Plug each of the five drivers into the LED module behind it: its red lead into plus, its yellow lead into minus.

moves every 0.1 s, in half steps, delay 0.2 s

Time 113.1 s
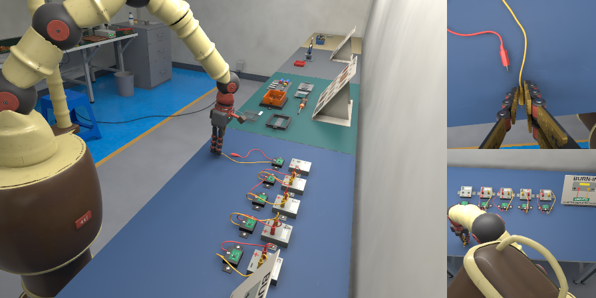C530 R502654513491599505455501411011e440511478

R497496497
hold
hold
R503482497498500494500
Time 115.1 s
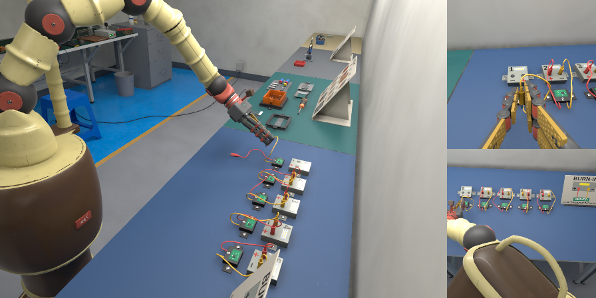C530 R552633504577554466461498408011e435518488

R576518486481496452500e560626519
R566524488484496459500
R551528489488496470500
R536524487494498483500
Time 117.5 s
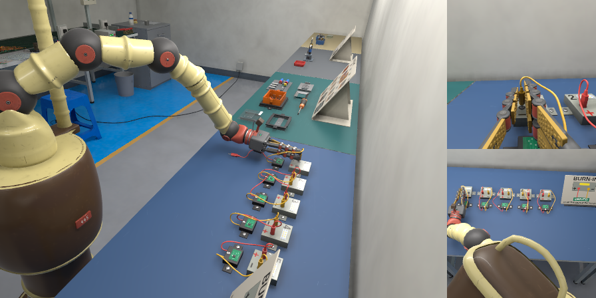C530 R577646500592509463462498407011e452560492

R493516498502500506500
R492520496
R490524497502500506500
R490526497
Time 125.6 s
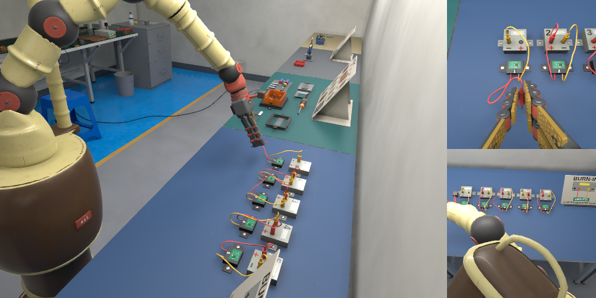C530 R541636503547586482466499406011e436509480

R541474477485500463500
R543474477485502463500
R543474477485502463500
R540476475485502463500
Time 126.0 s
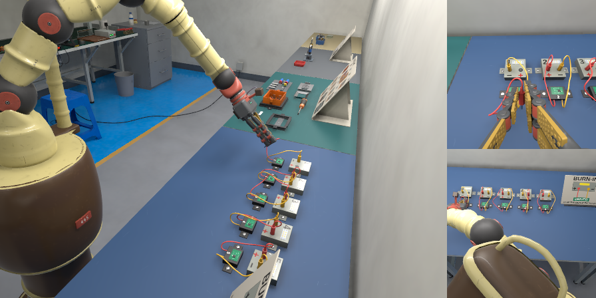C530 R551632499568569474466499406011e435512481

R541478473485500463500
R541480473485500463500
R544488474484502461500
R545496476484502461500
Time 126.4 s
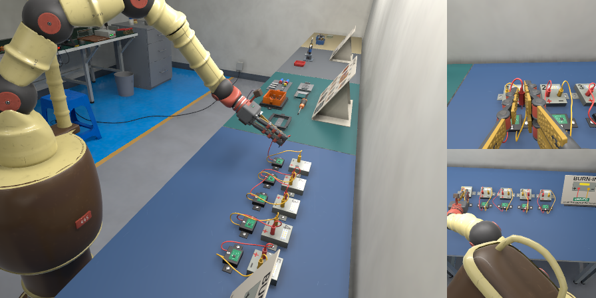C530 R560627494583546468464498407011e438520482

R543514479485500463500
R538530480488500466500
R529548486492500477500
R521558493
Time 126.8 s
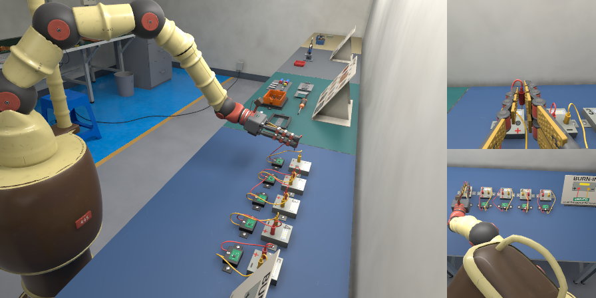C530 R570627490591520463463498407011e445535484

R511552496
R503540501
R491522510
R479510518
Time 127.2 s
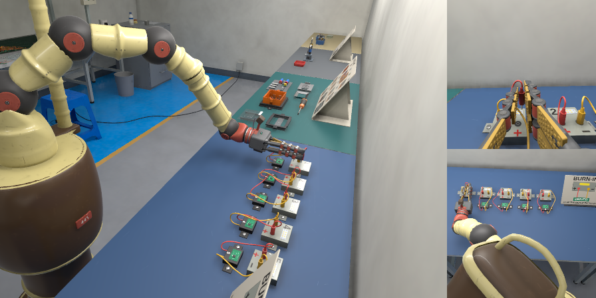C530 R576639488592509463463498407011e451552485

R474500524
R474498522
R476496517
R484496508
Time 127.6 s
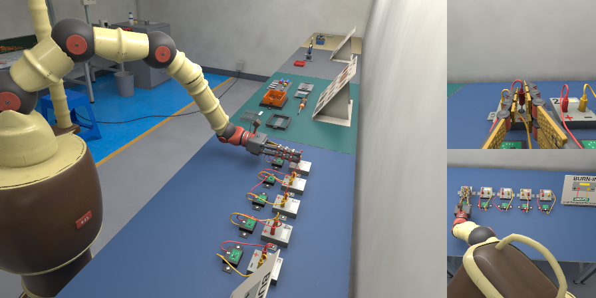C530 R573643492592509463463498407011e450555488

R499496496
R512496485
R516494484
R514492487
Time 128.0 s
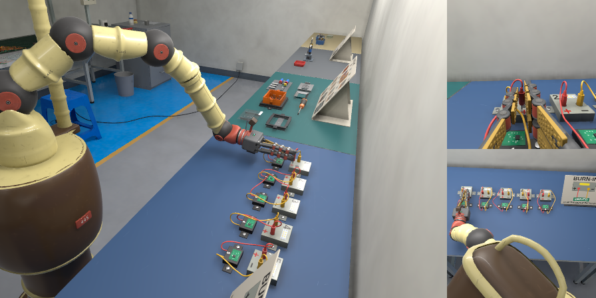C530 R570643494592509463463498407011e449554489

hold
hold
hold
hold
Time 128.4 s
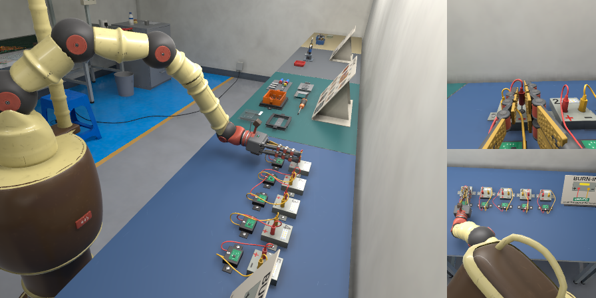C530 R574643491592509463463498407011e450555487

R499494498
hold
hold
R497492499
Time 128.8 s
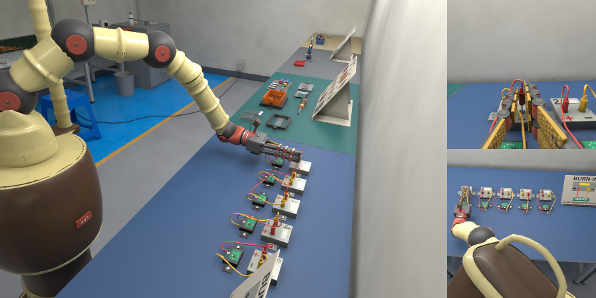C530 R574643491592509463463498407011e450554487

hold
hold
hold
R498498501
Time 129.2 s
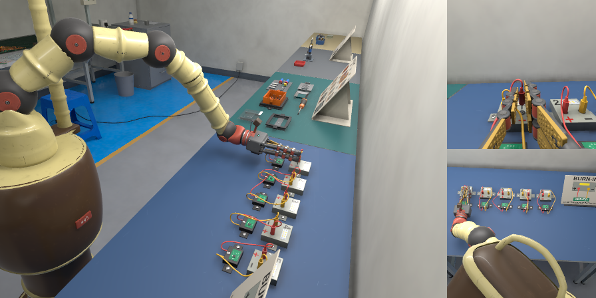C530 R574642491592509463463498407011e450554487

R496500501
R496504499
R497504499
R497504499
R497502499
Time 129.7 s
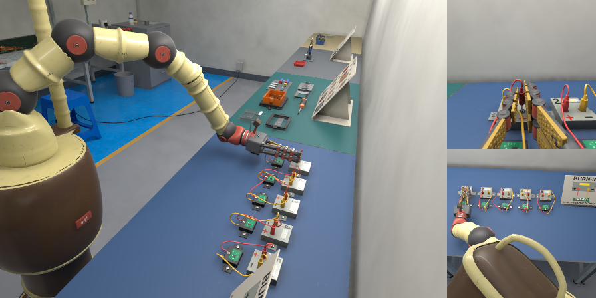C530 R574643492592509463463498407011e450555487

R495504498
R495504498
hold
hold
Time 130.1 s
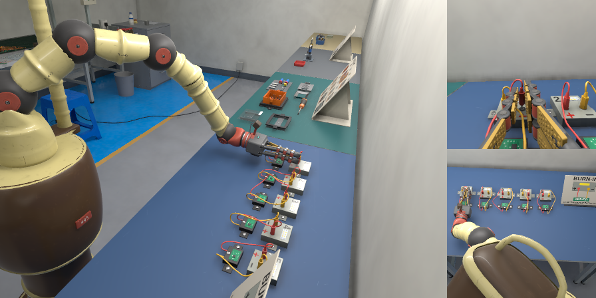C530 R574645492592509463463498407011e450556488

hold
R497504499
R497506499
R496510499501500504500
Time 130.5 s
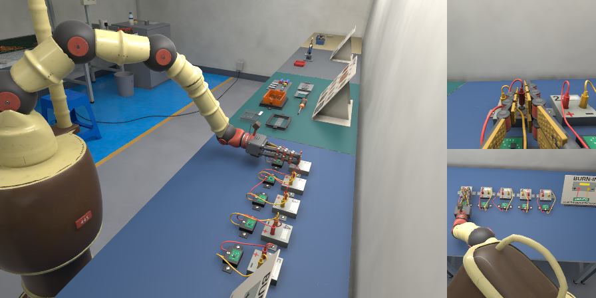C530 R574645491592509463463498407011e451557488

R496514499
R493514498501500504500
R491518499502498506500
R491522499
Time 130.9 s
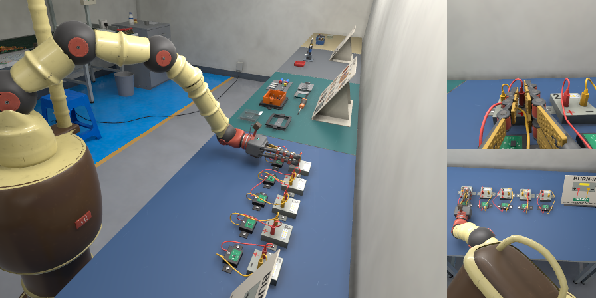C530 R574646491592509462462498407011e451558488

R491526499502500506500
hold
hold
R496506499501500504500
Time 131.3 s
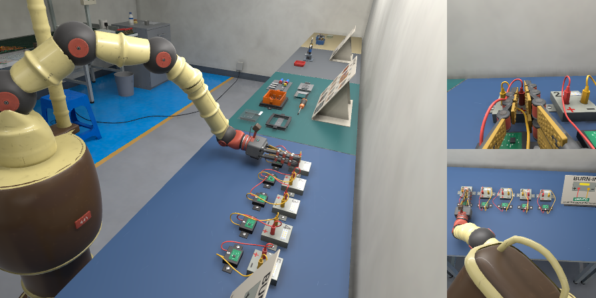C530 R574648491592510463463498407011e451559488

R497498499500500500510
R497496499500500500509
hold
hold
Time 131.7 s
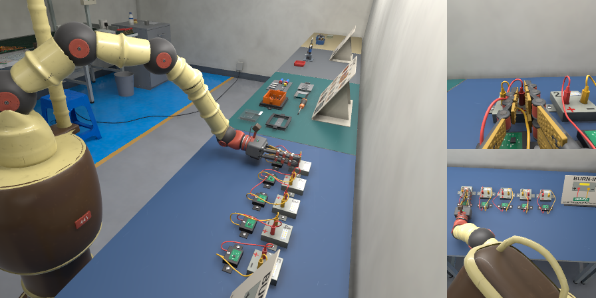C530 R574648491592509462462498407011e451560488

R497494499
hold
R494492500
R484486503503500501500
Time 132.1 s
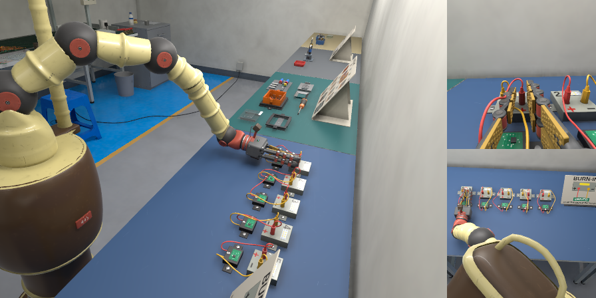C530 R574648492592510462462498407020e451559488

R469474509506500506500
R453458516508500512500
R438448524508500516505
R430440529508500518500
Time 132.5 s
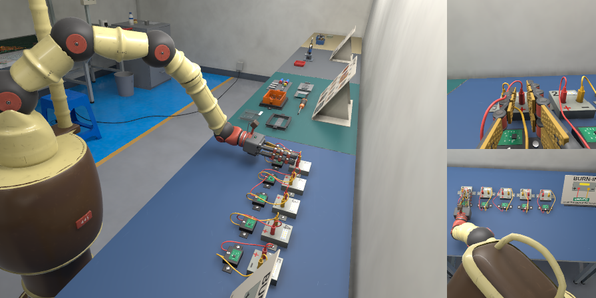C530 R570645493592514463463500407020e449554488

R425436533510500522525
R424434537509502525500
R430432541508502523539
R438438541507502521500
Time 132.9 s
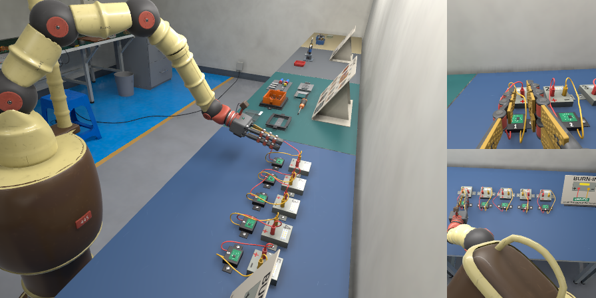C530 R554632499589529465463500407020e439532489

R450446539508500518540
R462460530507500514540
R474470522504502511540
R487484511
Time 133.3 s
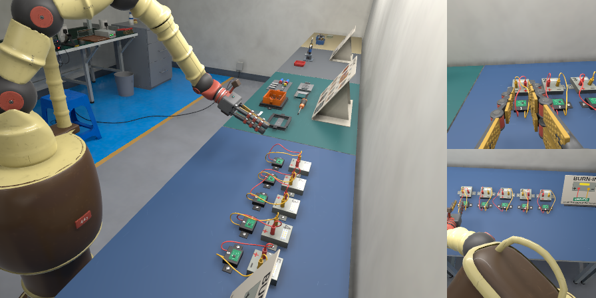C530 R543622507584542467463500407026e427515489

R495492504
hold
hold
hold
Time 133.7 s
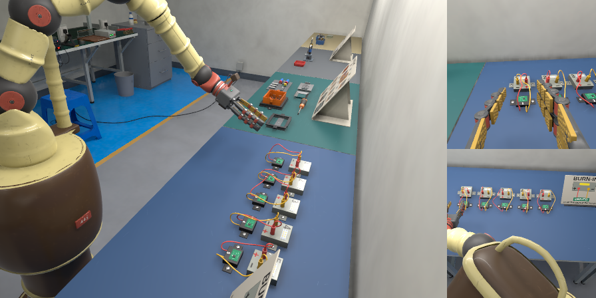C530 R540619510582547467462500407065e424511489

hold
hold
R496496499
hold
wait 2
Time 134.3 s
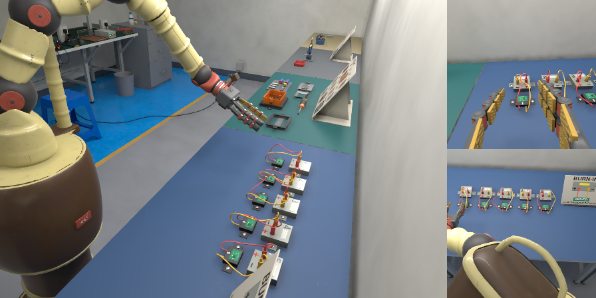C530 R540618510582547467462500407066e424510489

hold
hold
hold
hold
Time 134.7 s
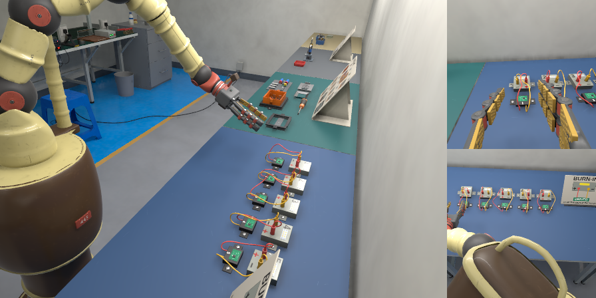C530 R540618510582547467462500407066e424510489

hold
hold
hold
hold
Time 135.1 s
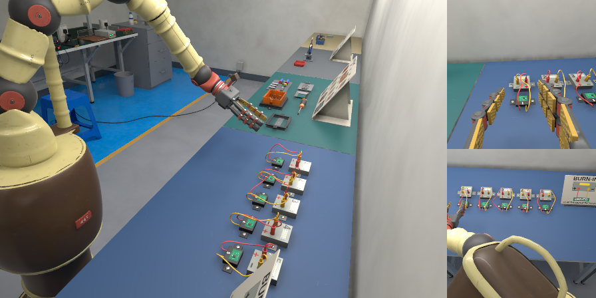C530 R540618510582547467462500407066e424510489

done
